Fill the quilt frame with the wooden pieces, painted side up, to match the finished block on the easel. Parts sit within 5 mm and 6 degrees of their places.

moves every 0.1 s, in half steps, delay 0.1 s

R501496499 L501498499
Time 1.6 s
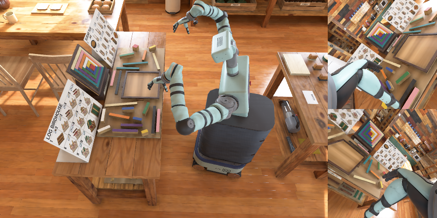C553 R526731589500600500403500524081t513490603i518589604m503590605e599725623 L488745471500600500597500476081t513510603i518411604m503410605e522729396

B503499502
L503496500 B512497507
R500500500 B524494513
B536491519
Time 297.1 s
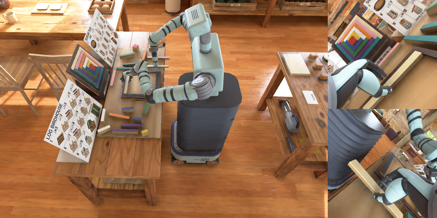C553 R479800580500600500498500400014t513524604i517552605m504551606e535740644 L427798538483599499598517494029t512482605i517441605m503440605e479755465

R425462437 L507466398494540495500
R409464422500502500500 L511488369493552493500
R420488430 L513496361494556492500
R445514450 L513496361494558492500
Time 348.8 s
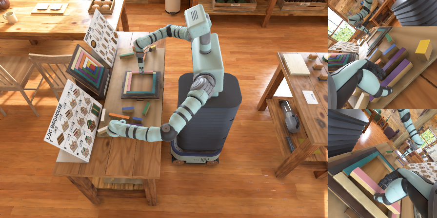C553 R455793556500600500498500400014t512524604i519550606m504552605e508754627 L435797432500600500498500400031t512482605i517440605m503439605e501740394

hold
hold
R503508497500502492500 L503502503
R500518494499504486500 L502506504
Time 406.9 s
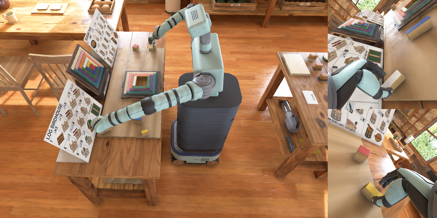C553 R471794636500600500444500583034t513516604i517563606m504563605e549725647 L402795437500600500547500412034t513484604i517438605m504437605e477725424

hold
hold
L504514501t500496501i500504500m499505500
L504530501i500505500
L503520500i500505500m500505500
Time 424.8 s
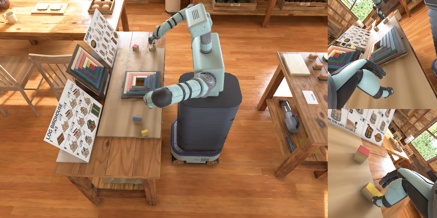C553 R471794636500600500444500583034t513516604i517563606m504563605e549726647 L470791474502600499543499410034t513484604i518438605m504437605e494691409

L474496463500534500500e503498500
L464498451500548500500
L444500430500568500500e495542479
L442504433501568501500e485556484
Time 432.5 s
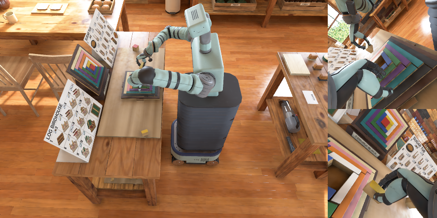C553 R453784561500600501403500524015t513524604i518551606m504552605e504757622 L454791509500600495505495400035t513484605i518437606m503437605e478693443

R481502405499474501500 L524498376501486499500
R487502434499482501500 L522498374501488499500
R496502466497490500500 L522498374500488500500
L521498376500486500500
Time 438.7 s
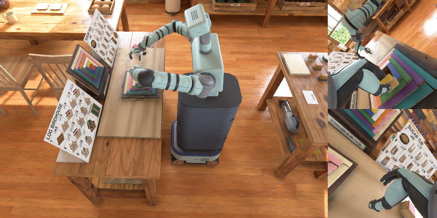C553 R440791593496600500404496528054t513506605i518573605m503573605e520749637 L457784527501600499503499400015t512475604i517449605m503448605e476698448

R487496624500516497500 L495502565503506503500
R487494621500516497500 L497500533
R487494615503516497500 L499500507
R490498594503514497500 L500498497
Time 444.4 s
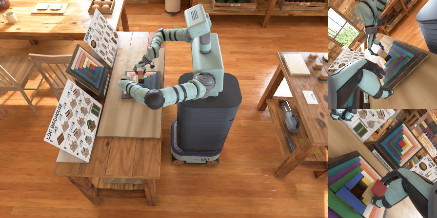C553 R454783540500600501400500504034t513515604i518562605m503562605e493753611 L447772488500600502501502400036t512485605i518436606m504437605e488700412

hold
R503498503 L501498501
hold
hold
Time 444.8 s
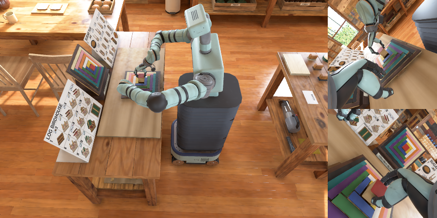C553 R455783535500600500400500502034t513515604i518562605m503562605e491754607 L446772483500600500501500400036t512485605i518436606m504437605e490700410

L503496500
hold
R503496503 L503496503
hold
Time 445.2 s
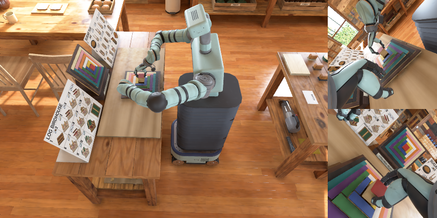C553 R455783535500600500400500502034t513515604i518562605m503562605e491754607 L446772482500600500501500400036t512485605i518436606m504437605e490700410

hold
hold
R493508496511500488500
R487516494519500479500
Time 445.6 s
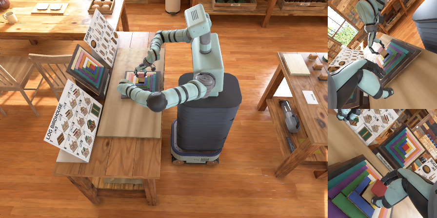C553 R455783536500600500400500502034t513515604i518562605m503562605e491754608 L446772483500600500501500400036t512485605i518436606m504437605e489700410

R488510492
R497502494497500503500
R507504504487500515500
R513510512478500521500
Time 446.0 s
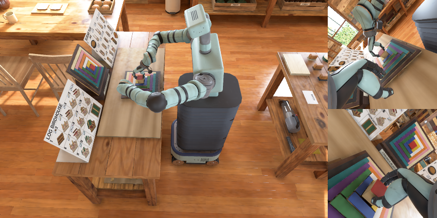C553 R453786534508599507400508502034t513515604i518562605m503562605e488753603 L446772482500600500501500400036t512485605i518436606m504437605e489700410

R512524511484500515500
R507534507
R501526501
R501510499
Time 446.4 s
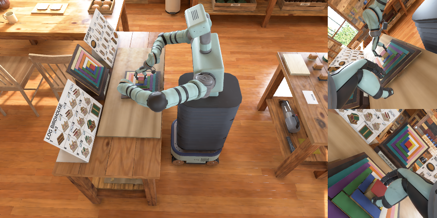C553 R454792536498600496400498502034t513515604i518561605m503562605e495761609 L446772483500600500501500400036t512485605i518436606m504437605e489700410

hold
R503500500
hold
hold
Rt500513498i499491498m501495499 Lt500502500i500498500m499497500
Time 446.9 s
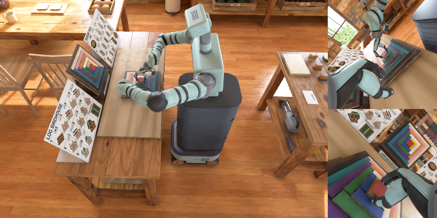C553 R454793536498600496400498502034t512515604i518561605m503562605e496761609 L446772483500600500501500400036t512485605i518436606m504437605e489700410

Rt500505500i500497500m500498500 Lt500507500i500493500m499492500
Rt500499500i500501500m500501500 Lt500513500i500487500m500487500
Rt500499500i500501500 Lt500517500i500484500m500483500
Rt500498500i500502500m500502500 Lt500518499i500483499m500482500
Rt500498500i500502500m500503500 Lt501514499m500486500
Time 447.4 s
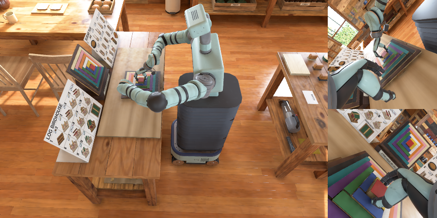C553 R454793536498600497400498502037t512513604i518563605m503563605e496761609 L446772483500600500501500400059t512496605i518424606m503425605e489700410

Rt500494500i500507500m500508500 Li500492499
Rt500487500i500511500m500514500
Rt500479499i500515500m500521499
Rt501474497i500517499m500526497 Lm500499500
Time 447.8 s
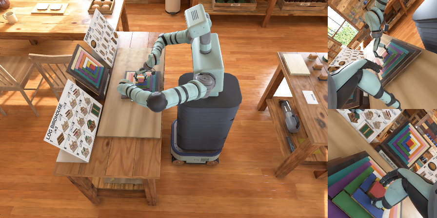C553 R454793536498600497400498502046t512510604i518569606m503570605e496761609 L446772483500600500501500400081t513510604i518412605m503411605e489700410

Rt501474493m501525496
Ri500509499m500510499
Rt500499500i500505499m500498501
Rt500507503m500493502
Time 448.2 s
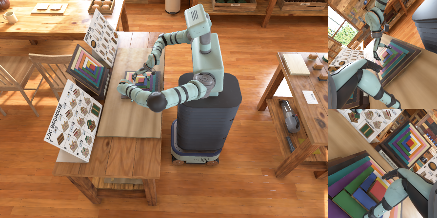C553 R454794536498600497400498502081t513482600i518587605m504597603e496762609 L446772483500600500501500400081t513510603i518412605m503410605e489700410

Rt500509504m500494502
Rt500506502
hold
hold
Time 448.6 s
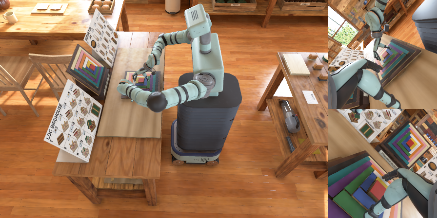C553 R454794536498600497400498502081t513489603i518587605m503590605e496762609 L446772483500600500501500400081t513510603i518412605m503410605e489700410

hold
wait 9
R501492501
R503480500
R502464504
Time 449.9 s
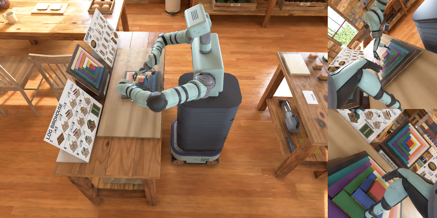C553 R454793536498600497400498502081t513490603i518588605m503589605e496761609 L446772483500600500501500400081t513510603i518412605m503410605e489700410

R498438528
R494416554501500499500
R491418584
R488434608501500499500e548450578
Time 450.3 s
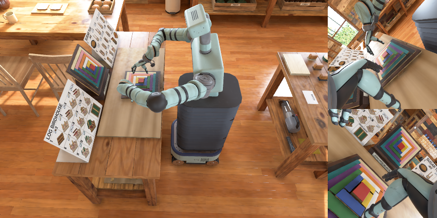C553 R453779544498600497400498502081t513490603i518588605m503589605e495753614 L446772483500600500501500400081t513510603i518412605m503410605e489700410

R486460617504500498500e566470579
R486486617
R486496617
R487498612503500500500
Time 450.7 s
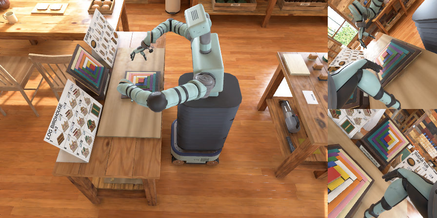C553 R450772570499600498400499502081t513490603i518588605m503589605e509745631 L446772483500600500501500400081t513510603i518412605m503410605e489700410

R489496590504500498500
R493496561
R497498530
R500498508
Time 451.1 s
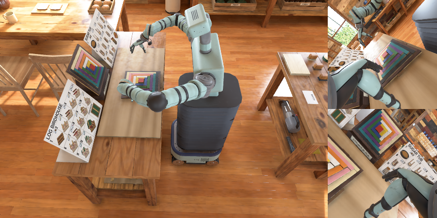C553 R448772588500600500400500502081t513490603i518588605m503589605e522739640 L446772483500600500501500400081t513510603i518412605m503410605e489700410

hold
hold
hold
hold
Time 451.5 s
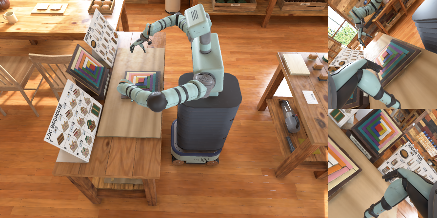C553 R448772588500600500400500502081t513490603i518588605m503589605e523739640 L446772483500600500501500400081t513510603i518412605m503410605e489700410

hold
hold
hold
hold
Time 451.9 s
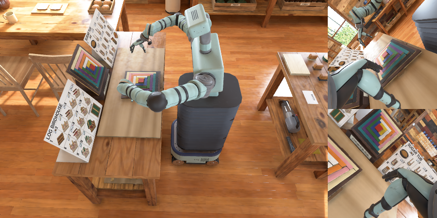C553 R448772588500600500400500502081t513490603i518588605m503589605e523739640 L446772483500600500501500400081t513510603i518412605m503410605e489700410

hold
hold
hold
hold
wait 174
done
